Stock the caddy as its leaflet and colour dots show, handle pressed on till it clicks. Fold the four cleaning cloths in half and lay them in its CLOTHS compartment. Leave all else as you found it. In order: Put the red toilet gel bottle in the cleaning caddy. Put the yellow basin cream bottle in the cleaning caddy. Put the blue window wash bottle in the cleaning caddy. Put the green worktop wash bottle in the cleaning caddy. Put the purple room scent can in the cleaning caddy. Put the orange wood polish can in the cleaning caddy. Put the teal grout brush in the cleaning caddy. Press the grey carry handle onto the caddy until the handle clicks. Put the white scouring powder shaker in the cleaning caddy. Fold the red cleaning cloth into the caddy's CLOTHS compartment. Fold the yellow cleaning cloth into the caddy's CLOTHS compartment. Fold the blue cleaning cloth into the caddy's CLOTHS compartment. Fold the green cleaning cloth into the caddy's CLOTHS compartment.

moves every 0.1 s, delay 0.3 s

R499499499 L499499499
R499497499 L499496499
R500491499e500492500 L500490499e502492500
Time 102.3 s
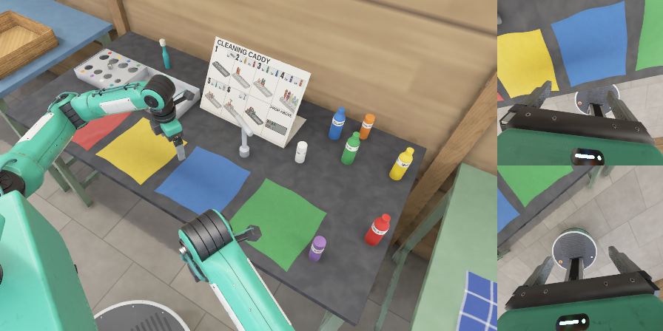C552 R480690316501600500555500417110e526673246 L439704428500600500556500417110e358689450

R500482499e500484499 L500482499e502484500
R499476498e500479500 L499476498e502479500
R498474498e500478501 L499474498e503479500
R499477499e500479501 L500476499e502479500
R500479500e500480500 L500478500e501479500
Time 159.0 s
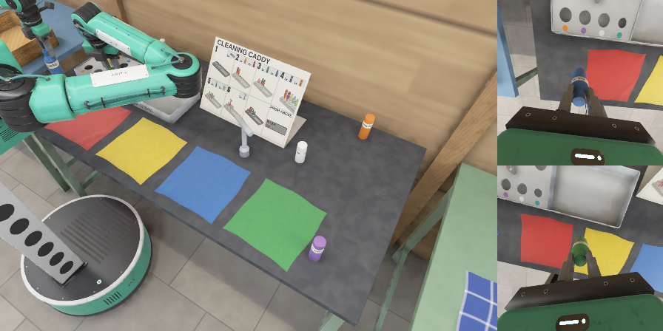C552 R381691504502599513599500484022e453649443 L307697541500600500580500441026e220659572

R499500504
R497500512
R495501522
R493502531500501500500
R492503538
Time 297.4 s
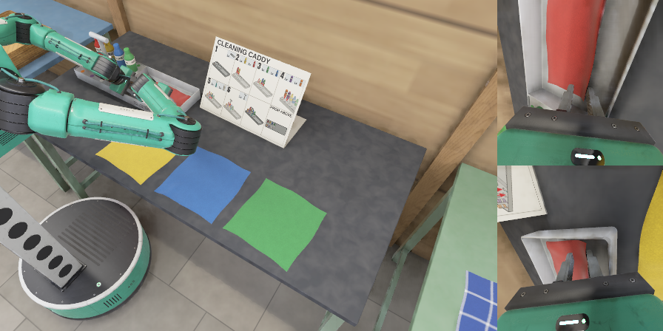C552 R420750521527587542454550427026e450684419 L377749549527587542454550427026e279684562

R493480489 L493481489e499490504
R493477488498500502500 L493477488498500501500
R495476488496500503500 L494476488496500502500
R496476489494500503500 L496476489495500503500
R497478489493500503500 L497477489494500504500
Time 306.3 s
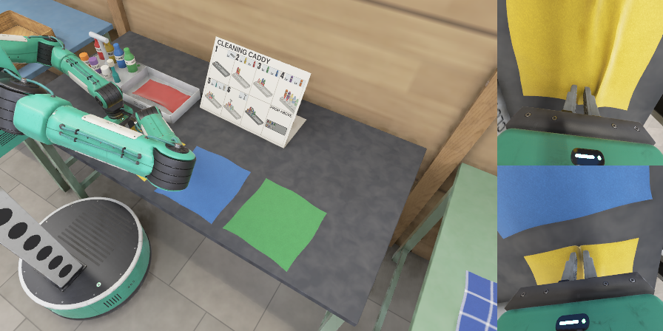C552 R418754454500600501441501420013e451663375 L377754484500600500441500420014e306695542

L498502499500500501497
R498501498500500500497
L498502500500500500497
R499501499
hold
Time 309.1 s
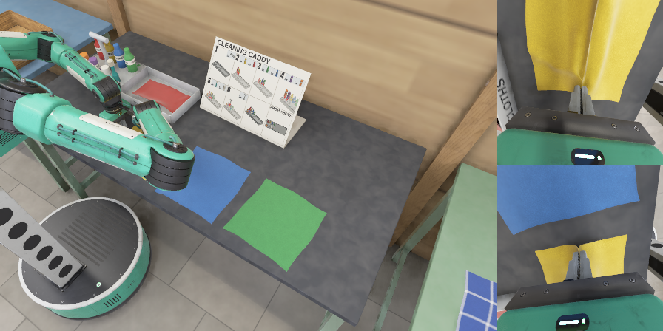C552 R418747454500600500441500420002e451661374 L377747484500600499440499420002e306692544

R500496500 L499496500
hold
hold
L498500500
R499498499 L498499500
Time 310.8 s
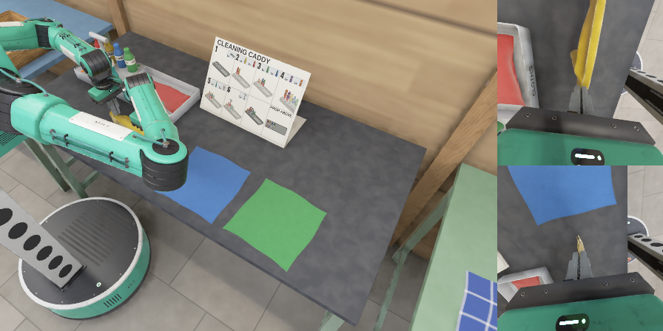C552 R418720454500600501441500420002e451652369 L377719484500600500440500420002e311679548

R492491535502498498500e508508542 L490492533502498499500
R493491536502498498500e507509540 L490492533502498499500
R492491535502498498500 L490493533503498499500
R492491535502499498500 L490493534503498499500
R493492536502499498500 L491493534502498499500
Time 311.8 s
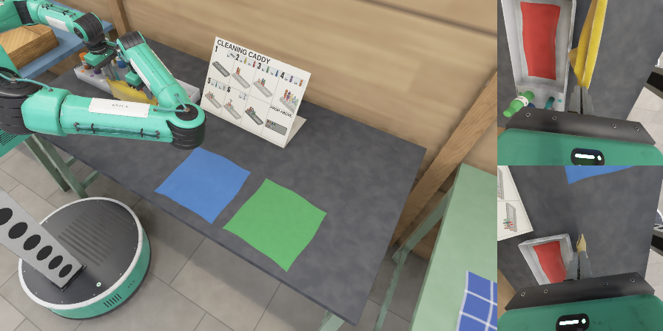C552 R412707491504600507445508417002e457661408 L370707519504600506445507417002e290664565

R511498533505500497500 L510500533505500497500
R511499533505500497500 L510500533505500497500
R511499533505500496500 L510500533505499498500
R511499532505500496500 L510500533505499497500e500494501
R512499531505500496500 L511500532506500497500
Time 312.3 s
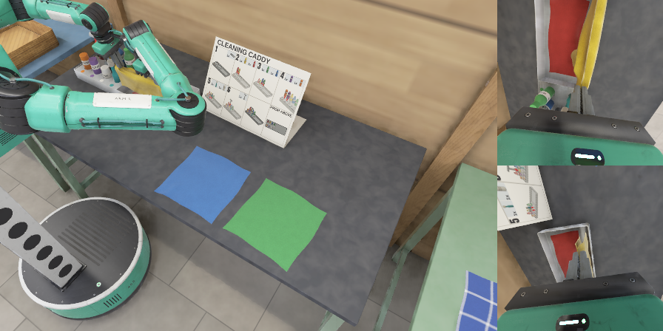C552 R417706509508599514447516417002e456663421 L375706537509599513446516417002e285662567

R513500530505500496500 L512501531506500497500
R514501529506500496500 L513502529506500496500e503506498
R515502528507500495500 L514503527507500495500e505508497
R515503526508500495500 L514504526508500495500
R515503525508500495500 L514504525508500496500
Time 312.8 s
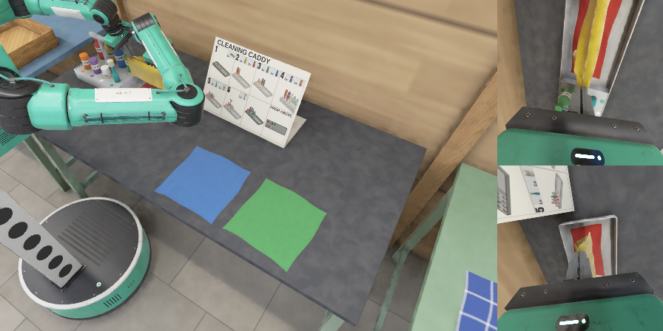C552 R424707527514597522448526419002e454664431 L382707554514597522448526419002e285659568

R514503523507500495500 L513504523507500496500
R512503520506500496500 L512503521506500496500
R509501515505500497500 L508503515505500497500
R506500509503500498500 L505502509504500498500
L502500504
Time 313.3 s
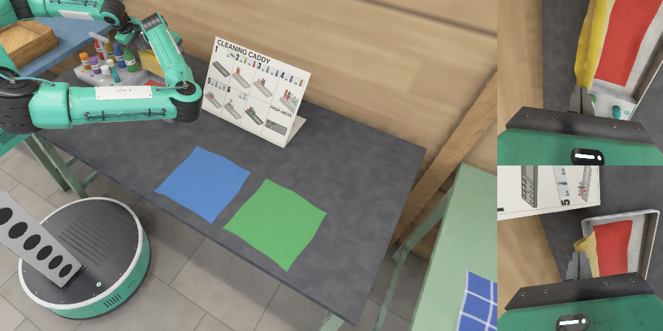C552 R433709541521592534451540423002e452666436 L390709569521592533450539423002e287661567

R500499500
hold
hold
hold
hold
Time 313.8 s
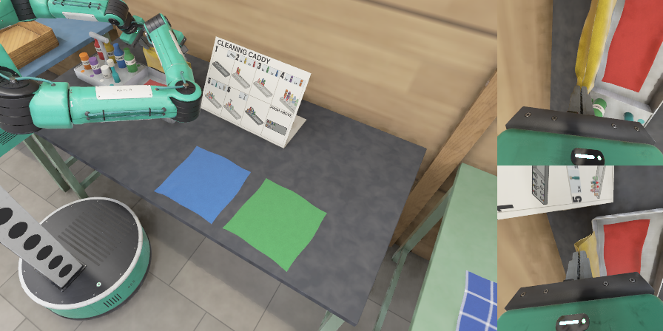C552 R436709546524589538452545425002e452667437 L393710573524589538451545425002e288662566

hold
hold
hold
hold
hold
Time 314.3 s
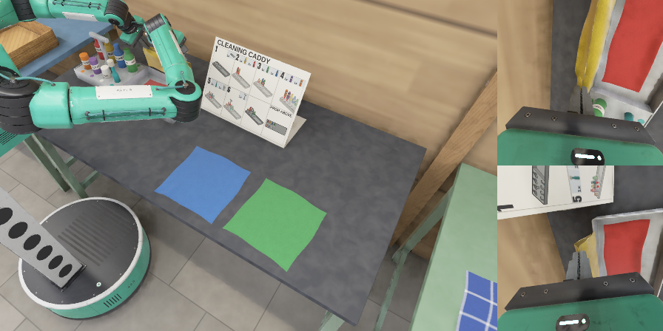C552 R436709546524589538452545425002e451667437 L393710573525589538451545425002e288662566

hold
hold
hold
hold
hold
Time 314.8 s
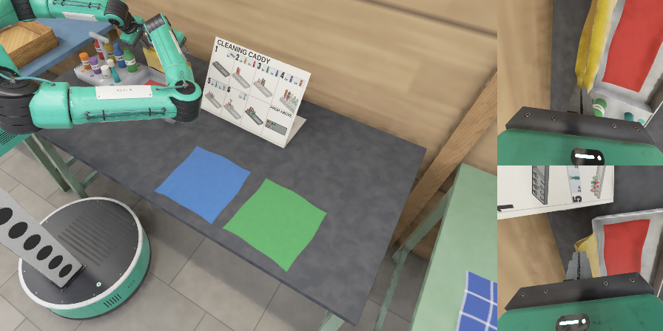C552 R436709546524589538452545425002e451667437 L393710573525589538451545425002e288662566

hold
hold
hold
hold
hold
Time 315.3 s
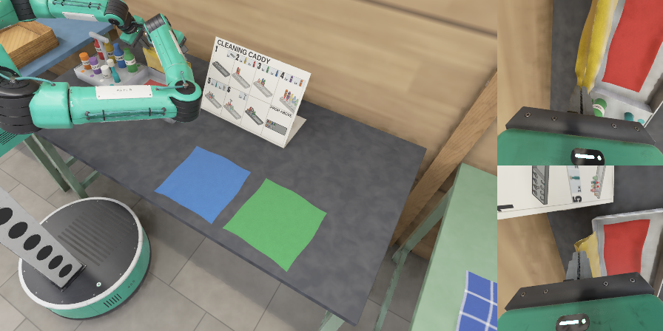C552 R436709546524589538452545425002e451667437 L393710573525589538451545425002e288662566

hold
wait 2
R499500499 L498500499
R499502498 L498502498
R498505497 L497506497
R497510496 L497511495
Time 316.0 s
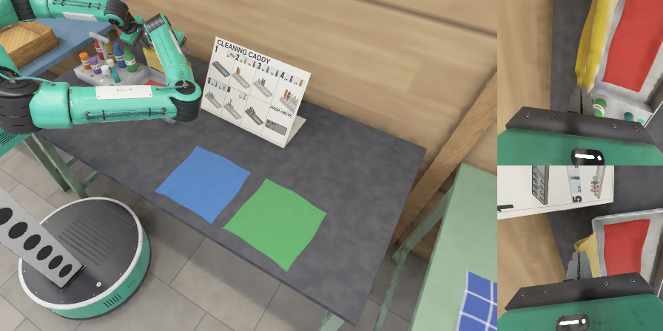C552 R436709546524589538452545425002e451667437 L393710573525589538451545425002e288662566

R497514495 L496515495
R497518494 L496518495
R496520494 L496521494
R496521493e499507497 L495521493e499509498
R495520491e500506496 L493520491
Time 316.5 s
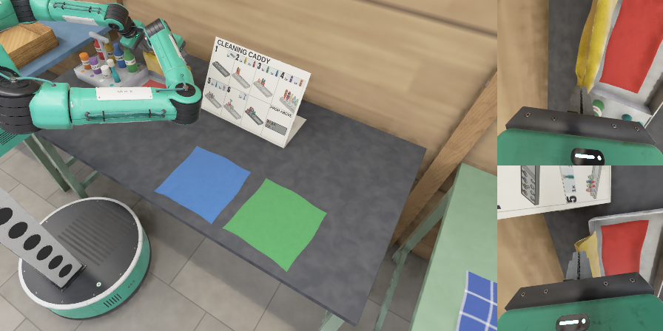C552 R435714545524589538452545425002e451669436 L392714572524589538451545425002e287665566

R493518489 L492518489
R491516487 L491517487
R491514485 L490515486
R490514484 L489515485
R490514484 L489514485
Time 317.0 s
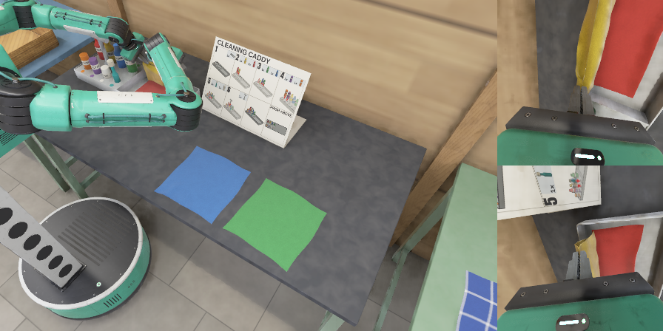C552 R433725541524589538452545425002e451673433 L390726568524589538451545425002e285670565

R491514485 L489514485
R490514485 L490514485
R490514485 L490513485
R490514484 L489514485
R491513485 L489514484e497506498
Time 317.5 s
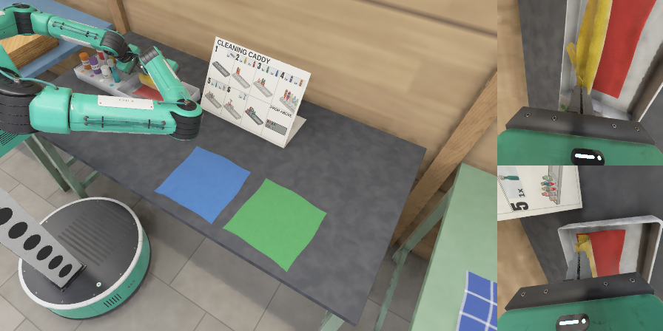C552 R427734533524589538452545425002e451677428 L385734560524589538452545425002e282676564

R490514485 L490514485
R490514485 L490513485
R491513485 L490513486
R493510488 L491510489
R494508491 L493508491
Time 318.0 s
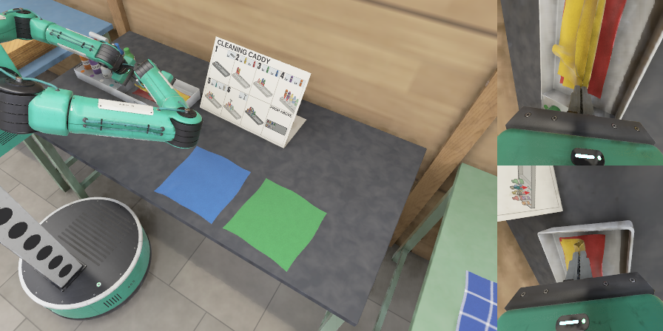C552 R422742525524589538452545425002e451680423 L380742552524589538452545425002e280680563

R495504494 L495505495
R498501497
L498500499
hold
R499499499
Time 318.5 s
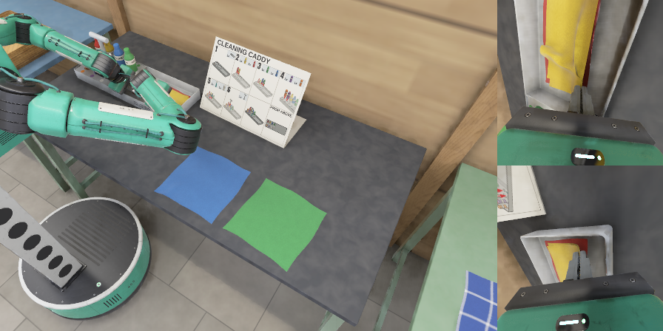C552 R419747519524589538452545425002e450683419 L376748547524589538452545425002e279684562

L499499500500500500516
hold
hold
hold
hold
hold
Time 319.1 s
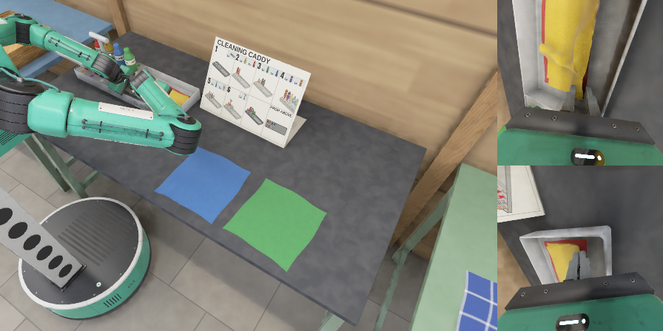C552 R419748519524589538452545425002e450683419 L376748547524589538452545425018e279684562

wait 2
L497495497500500500492
L495489494
L493482491500500500495
L492477489499499500500
L494478491497496501497
L497483496494493502500
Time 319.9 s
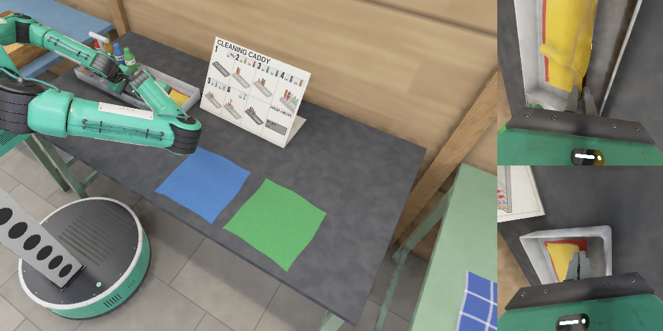C552 R419748519524589538452545425002e450683419 L375746545524589538451545425009e278683562

L500489500493491502500
L502493503492490502500
L502494504492490502500
L502494503492491502500
L502495503492491502500
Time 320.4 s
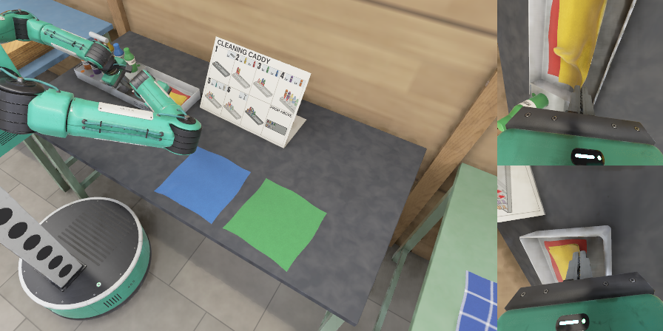C552 R419748519524589538452545425002e450683419 L373737542519593533458538418002e279681563

L502495504493490502500
L502494503493490502500e507498499
L502494503492490502500e507498499
L502494504492490502500e506499499
L502494504492490502500
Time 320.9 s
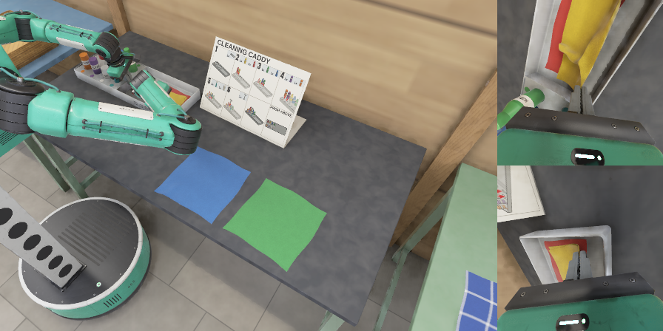C552 R419748519524589538452545425002e450683419 L375734545510597521473523407002e282681562

L502493503492491502500
L502493503493491502500
L503496503494490501500
L504498504495488501500
L505500506498488501500
